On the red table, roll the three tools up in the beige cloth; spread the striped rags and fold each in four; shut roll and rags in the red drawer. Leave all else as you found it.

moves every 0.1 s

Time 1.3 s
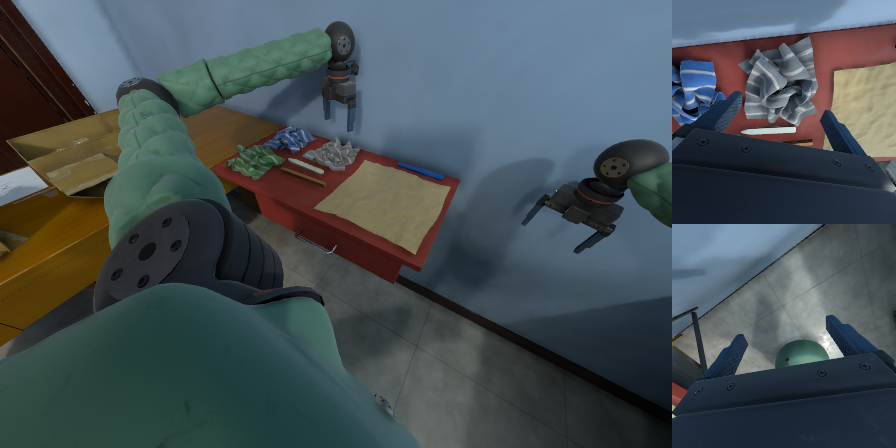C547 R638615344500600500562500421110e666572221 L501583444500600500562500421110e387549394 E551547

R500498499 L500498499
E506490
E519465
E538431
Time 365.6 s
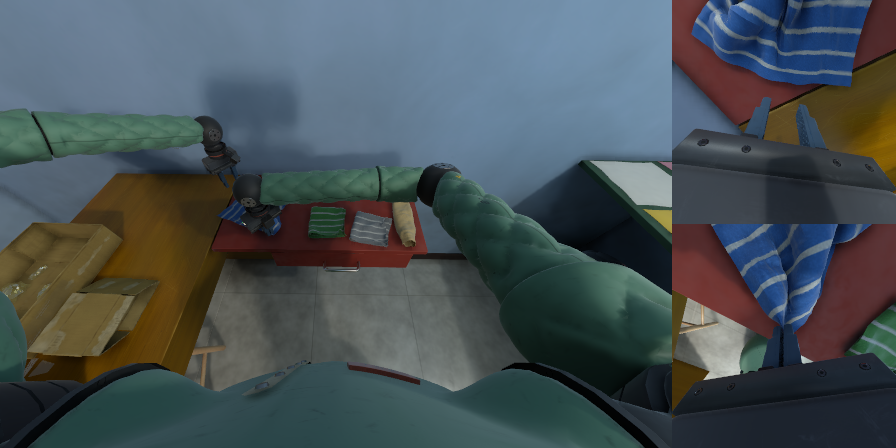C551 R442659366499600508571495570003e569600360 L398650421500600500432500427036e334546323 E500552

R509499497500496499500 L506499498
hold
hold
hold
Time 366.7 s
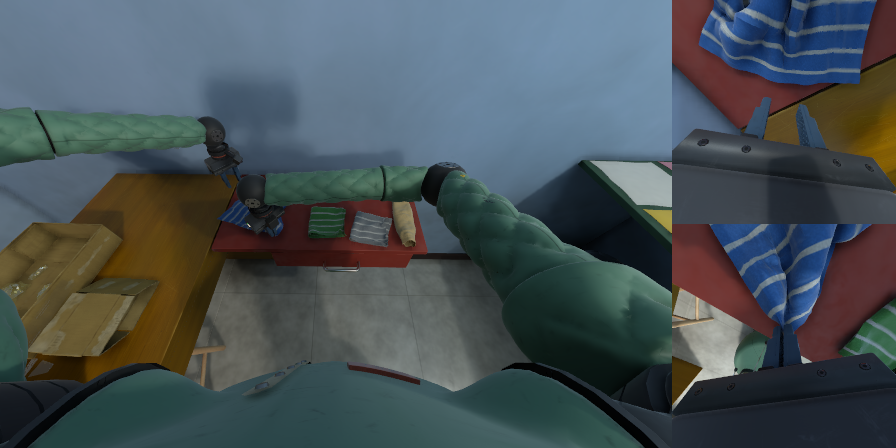C551 R444659366500600508569494572003e571599360 L400651421500600500431500427036e334545324 E500552

R504498499501497500500 L501499493500498500500
R507498500501495500500 L502500486500495500500
R511499500500493499500 L503501478500492500500
R514499500500491499500 L505502473500490500500
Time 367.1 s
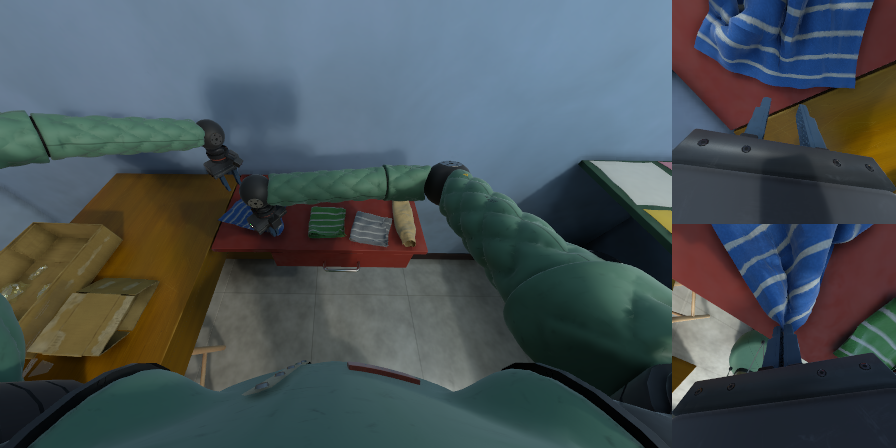C552 R447659366500600509564494576003e573598360 L400651416500600500436500423036e332546321 E500552

R516498500500489499500 L505503471500489500500e493503491
R516498501500489499500 L505503471500489501500e494502492
R516499501500489499500 L504503470500488501500e494503492
R515499501500490499500 L505503471500488500500e495504493
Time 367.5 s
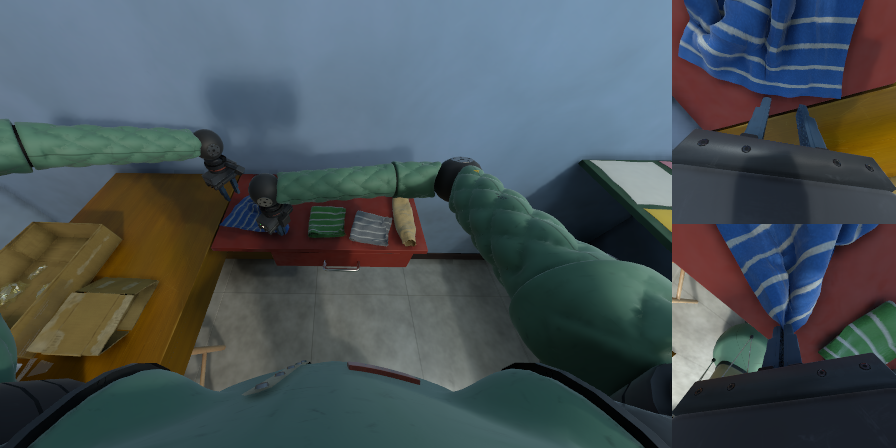C551 R453658367500600509552493585003e579595360 L402653404499600500450500414036e327545315 E500552

R515498501500490499500 L505503470500489500500
R514499500500490499500 L504503471500489500500
R513499500500491499500 L504503475500491500500
R510499500500494499500 L503501483500493500500
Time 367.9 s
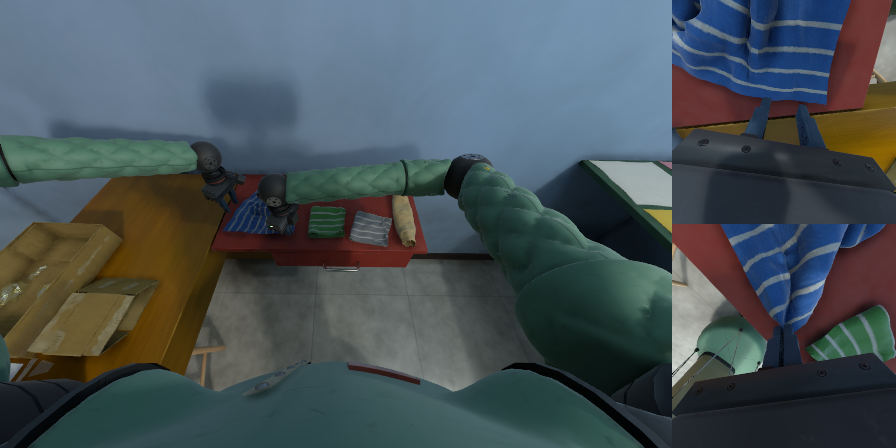C551 R459659367500600509539492592003e584593360 L403655393500600501464501407036e323547309 E500552

R506498500500497500500 L502500491
hold
hold
L501498499
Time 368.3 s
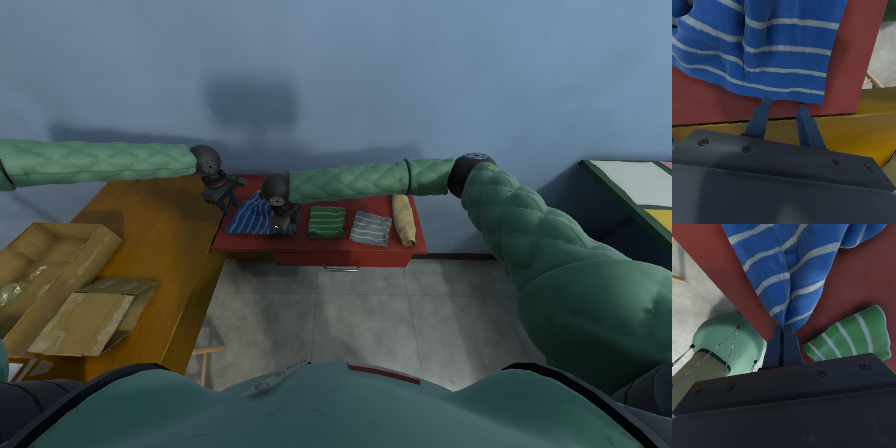C551 R460659368500600509537492593003e586593360 L403655391500600501466500406036e323547308 E500552

L501498498
L500498495500499500500
L499498491500497500500
L498499487500496500500
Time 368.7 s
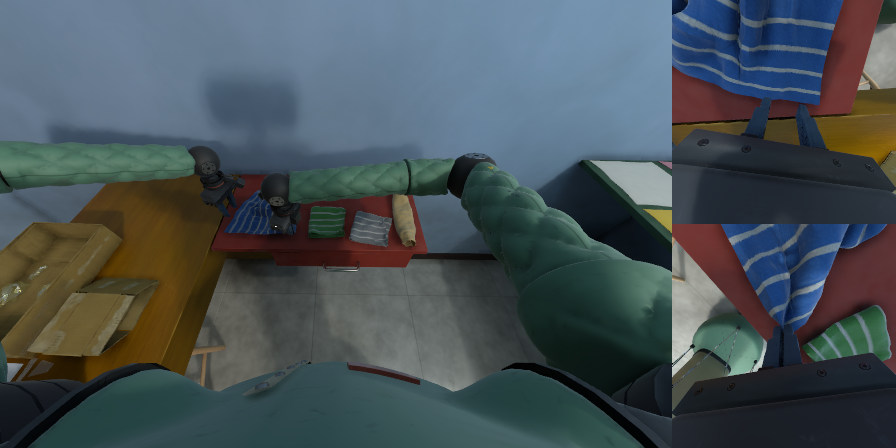C551 R460659367500600509537492593003e586593360 L403655389500600500469500405036e322547307 E500552

L497500483500495500500e497500495
L497502482501494500500
L497503482501493500500
L497506482500492500500
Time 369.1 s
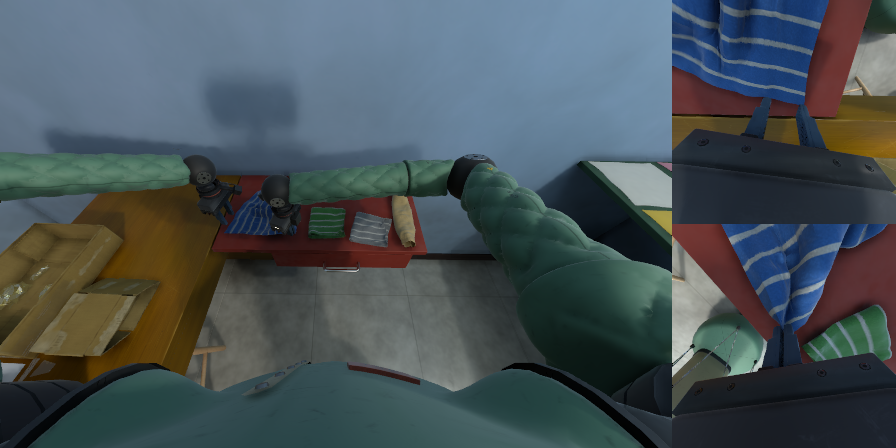C551 R460660368500600509537492593003e586593360 L401658382500600501478501403036e319549302 E500552

L498507484500491500500
L499511487501491500500
L499513490501491500500
L500514495501494500500
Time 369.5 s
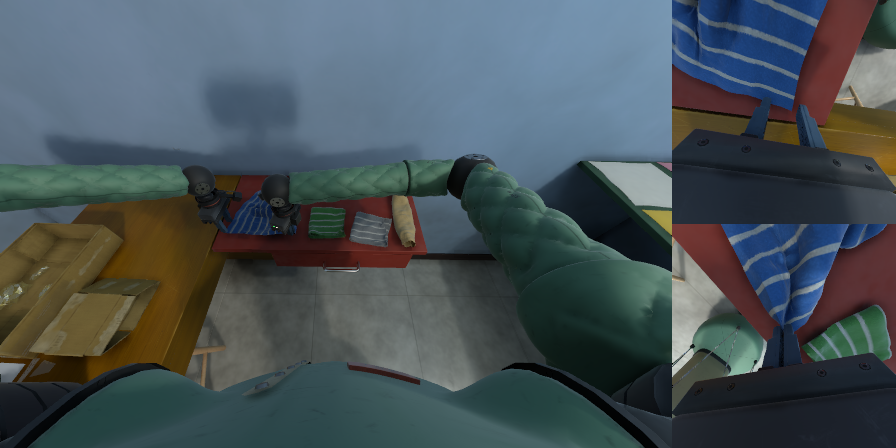C551 R460660368500600509537492593003e586593360 L400663378500600502490502400036e317551299 E500552

L500515498
R501499499500499500500 L501513499
L501509499
L501504499
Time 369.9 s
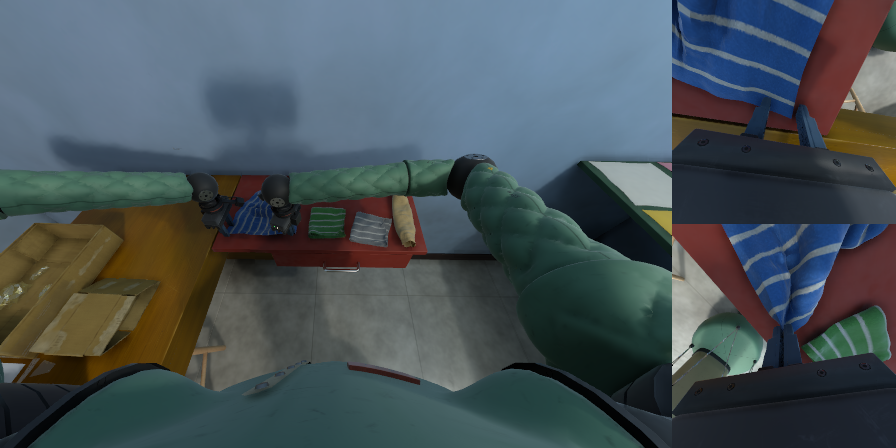C551 R460660368500600508536492593003e586593360 L400669377500600502491502400036e318553300 E500552

L500500499500500500500
hold
hold
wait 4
L501499500
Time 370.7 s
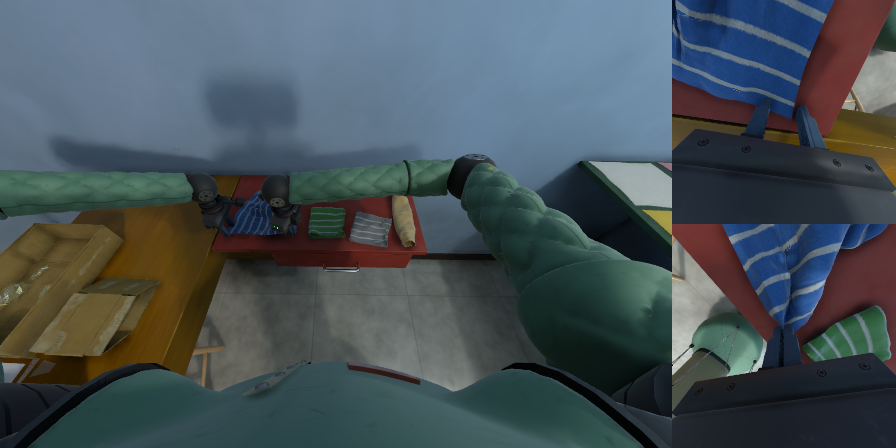C551 R460660368500600508536492593003e586593360 L400669377500600502491502400036e318554301 E500552

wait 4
L500500499
L500501499
hold
L501501500500500500493
L501501502
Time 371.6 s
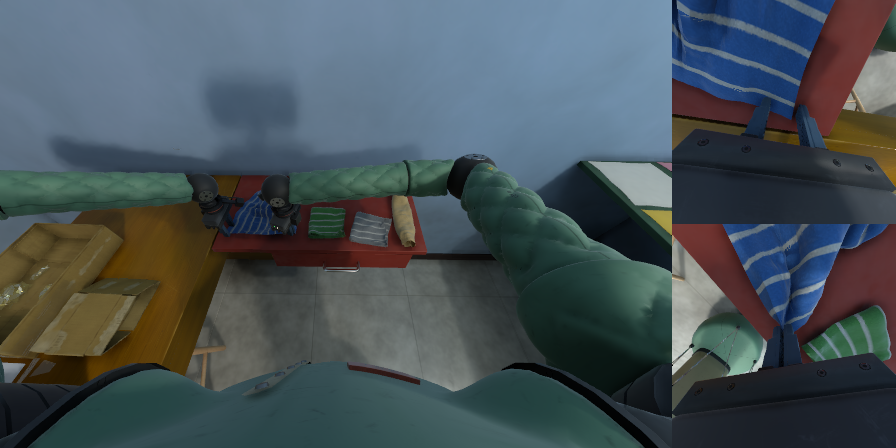C551 R460660368500600508536492593003e585593360 L400669378500600503491503400036e318554301 E500552

L501501504499500500487
L501501503
L501501502497500501496
L501500502495500501500
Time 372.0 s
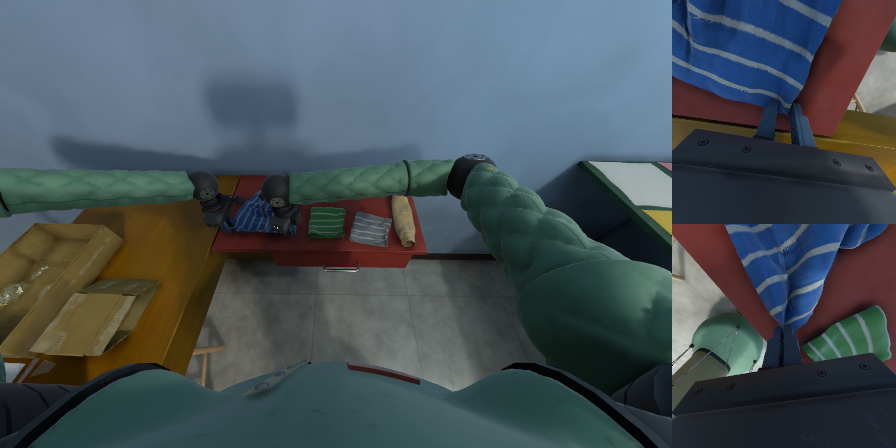C551 R460660368500600508536492593003e586593360 L400669380500600501491501400018e319554303 E500552

L501500502493500501496
L501500501492500500500
L501501500490500501500
L501501500490500501500
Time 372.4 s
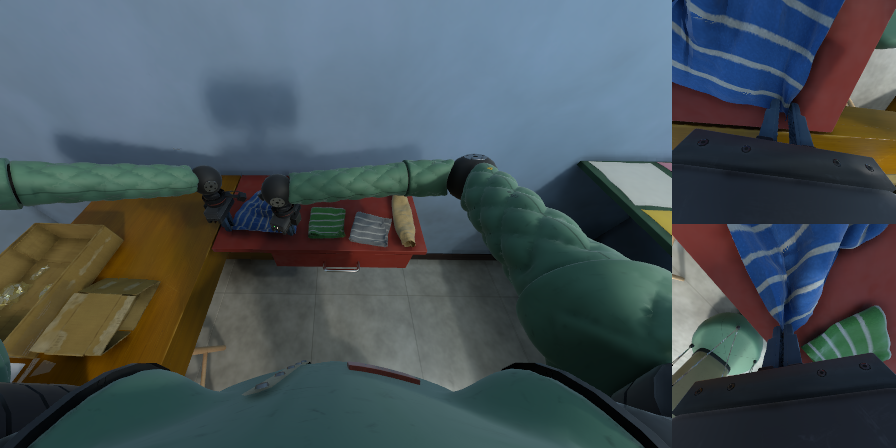C551 R460660368500600508536492593003e585593360 L400669381499600490491490401014e322553307 E500552

L501501501492500501500
L501502502
L501502503498500500493
L501502501499500500493
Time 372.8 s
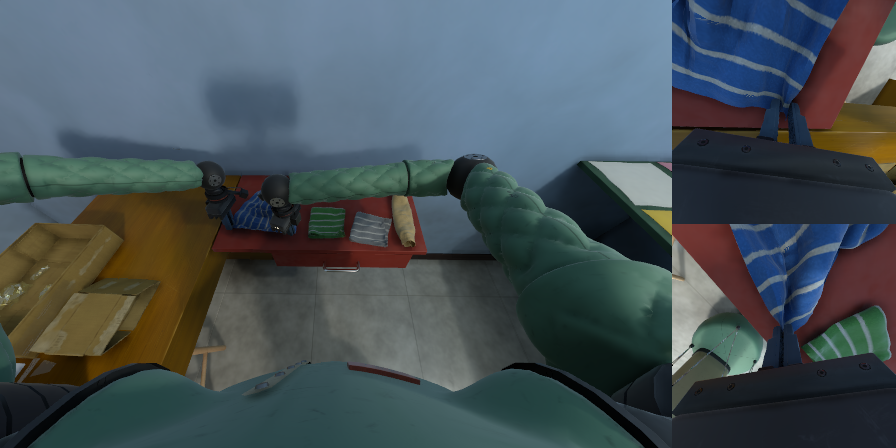C551 R460660368500600508536492593003e585593360 L400668382499599483491483402014e324554311 E500552

L501501500500500500493
L501500498500499501495
hold
L501500499500500500500
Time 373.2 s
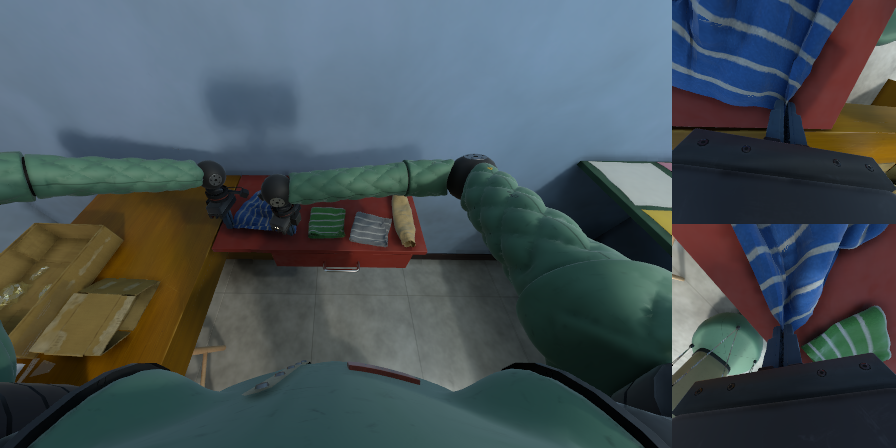C551 R460660368500600508536492593003e586593360 L400668382498599483492483402002e324554311 E500552

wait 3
L501501499
hold
hold
R501496501500498500500 L501495497503499500500
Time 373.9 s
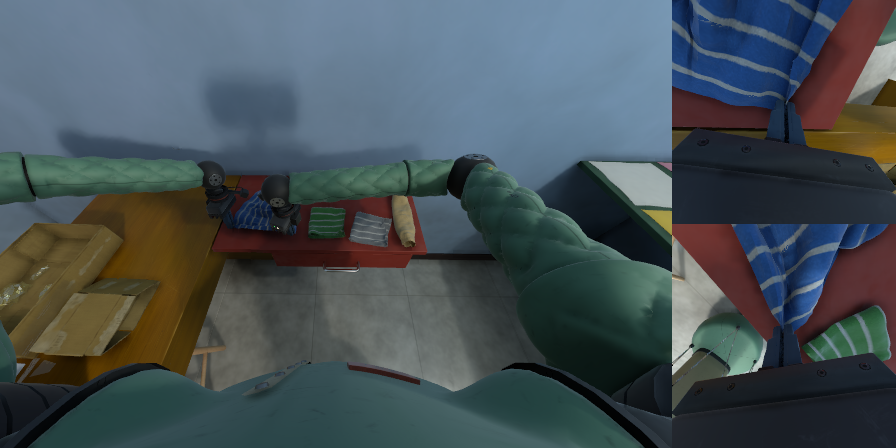C551 R460660368500600508536492593003e585593360 L400668382498599483492483402002e324554311 E500552

R501493503500495500500 L502487496507498500500
R501487506500492499500 L503477496512497500500
R501483508501489499500 L504469497515497499500
R502479511501488500500 L504465499514497499500
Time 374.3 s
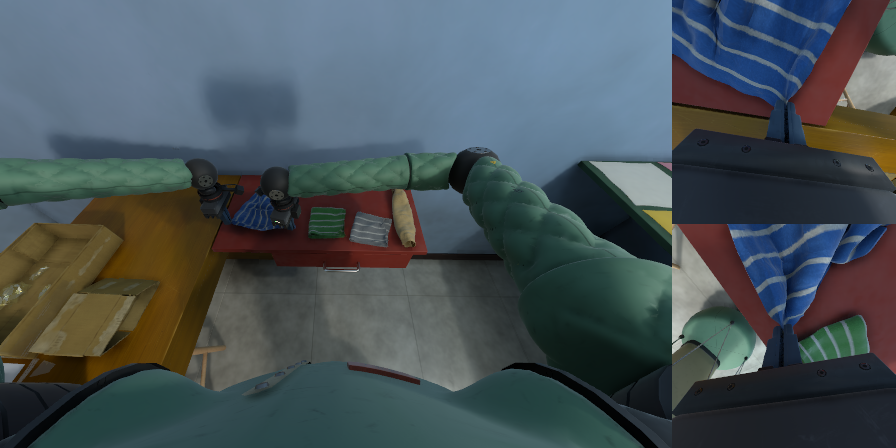C551 R460655371500600509524491597003e586589361 L401659381500600501495501400002e319552302 E500552

R503476513501489500500 L503463501511497498500
R503472515502491501500e501480506 L503462503507499498500
R502470517503492501500e500488504 L503463504504500498500e496491492
R503467517503492501500e501480505 L503462506503500498500e497490496
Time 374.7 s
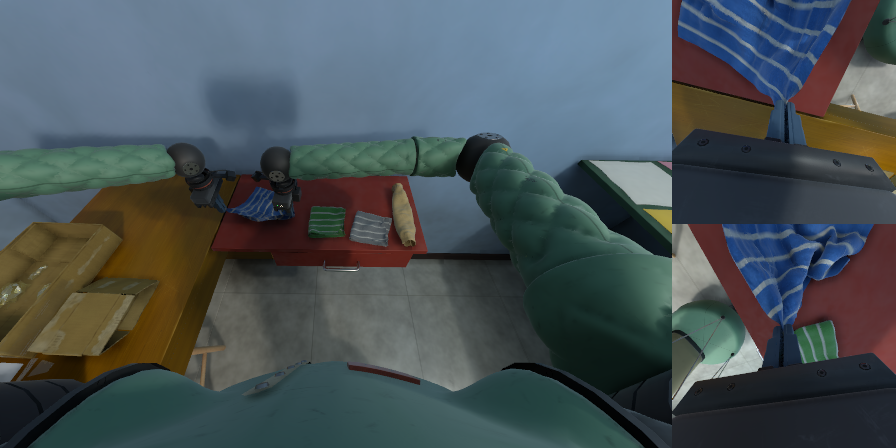C551 R461642378497599511511489599003e588581363 L402643383503599510497510401002e315548294 E500552

R503466517502492501500e502478504 L503461506503500498500e499490495
R502464516503493502500e502477504 L502463506503500498500e498492496
R501466514503495502500 L502464506503500498500
R501465515503497501500 L502463509503500498500
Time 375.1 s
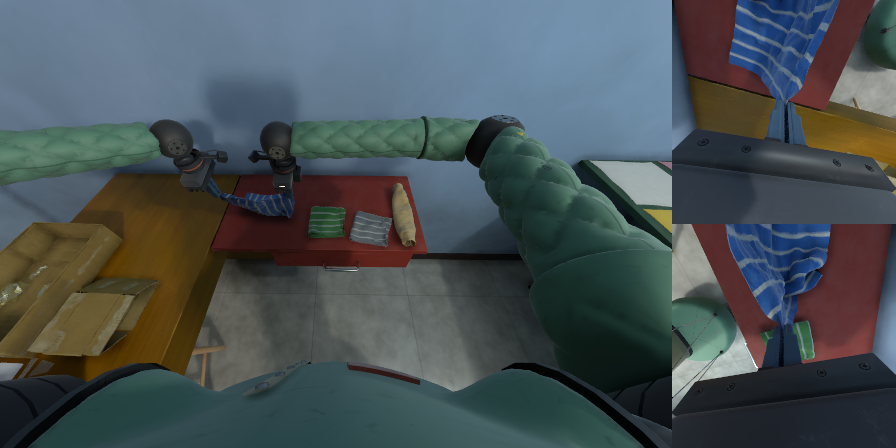C551 R461628385494599515503485599003e590572364 L403628386506599514498514401002e313544291 E500552

R502464514503499501500 L502462511503500499500
R502465513503500501500 L502464512503500499500
R502463513504500501500 L502464514504501499500e503489505
R502465514503500501500e499483502 L502466516504501499500
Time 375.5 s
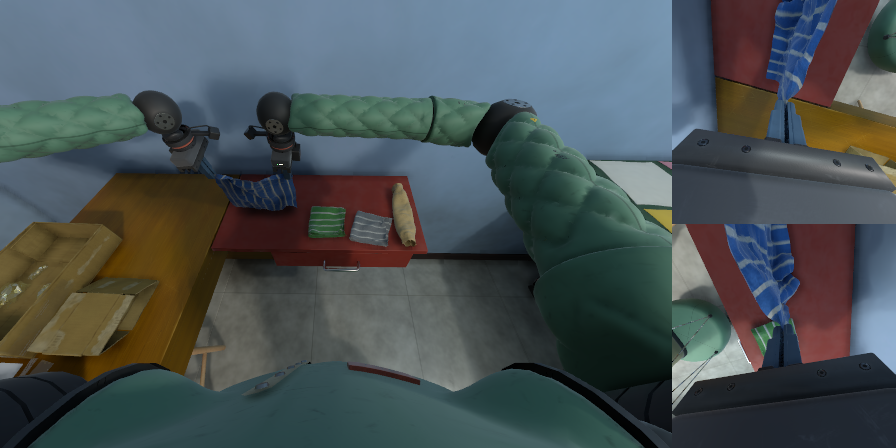C551 R462614390493598519503481598003e591564365 L403613391508598519497519402002e313540290 E500552

R501466516504500501500e498482502 L502466518504500499500
R501468521504499502500e496482502 L502468522504500499500
R501473524505499501500e495487502 L502473526505500499500
R502476530506500501500 L502476530506500499500
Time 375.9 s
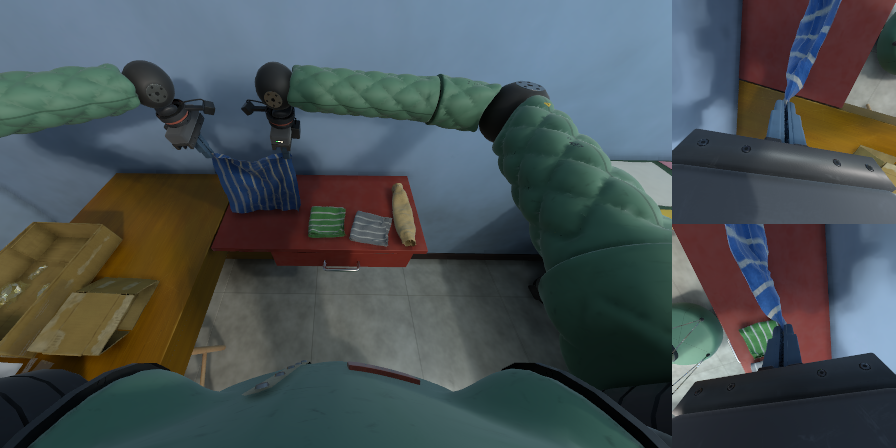C551 R462602400491596525502475597003e592556366 L404601401509596524498525403002e315536293 E500552

R501479532506500501500 L501480532506500499500
R501482534506500501500 L501483534506500499500
R501486533506500501500 L501485534506500499500
R502490527505500501500 L502490527505500500500
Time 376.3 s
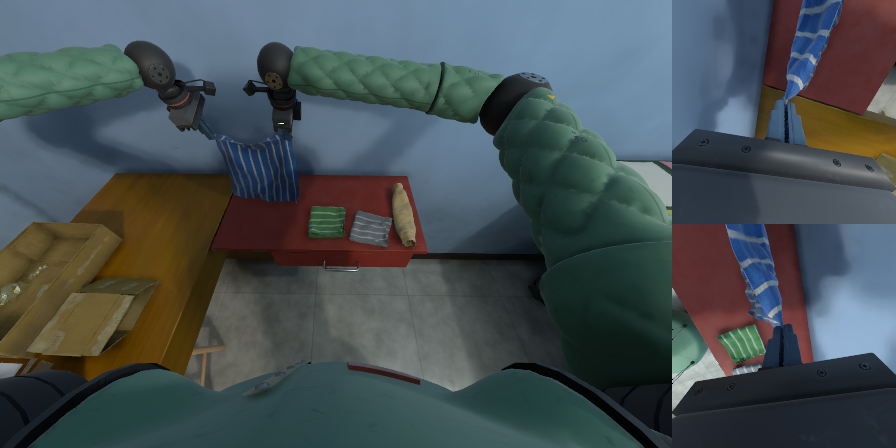C551 R462596414490594532503468595003e590552366 L404595416511594532498532405002e318534299 E500552

R502493519 L502493520
R501496510502500500500 L502495510502500500500
hold
R501498498
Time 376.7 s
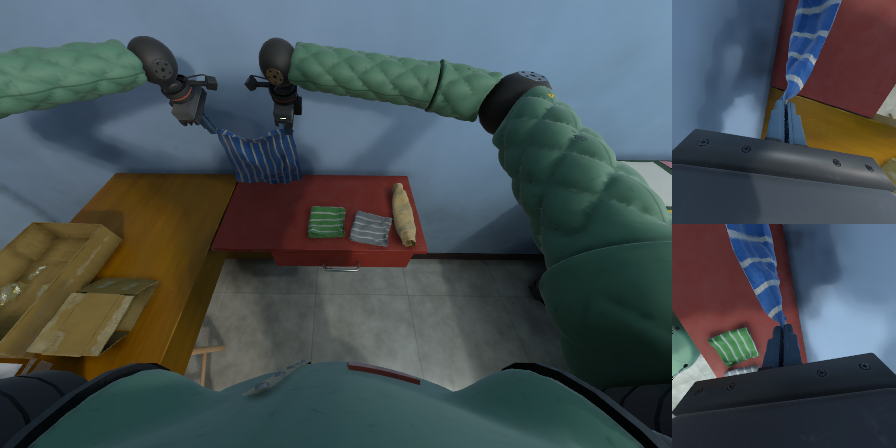C552 R462595418490593534503466594003e590551366 L404594419511594534498534406002e320534301 E500552

hold
hold
hold
hold
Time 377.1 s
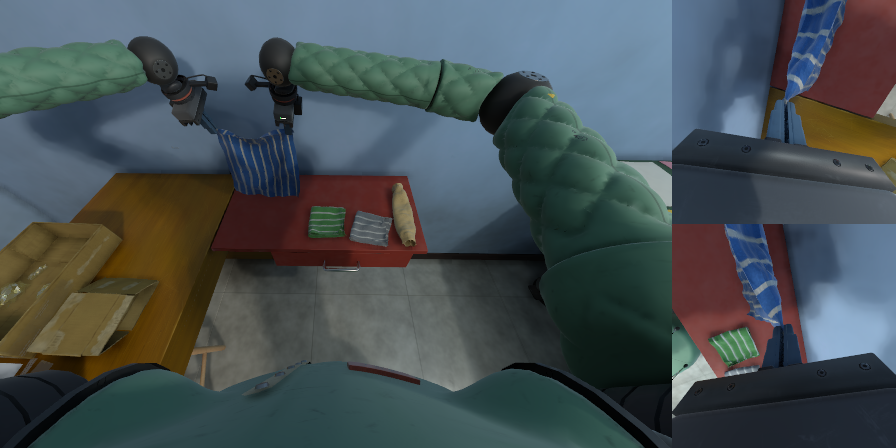C551 R462595418490593534503466594003e590551366 L404594420511594534498534406002e320534301 E500552

R501499499
hold
hold
hold
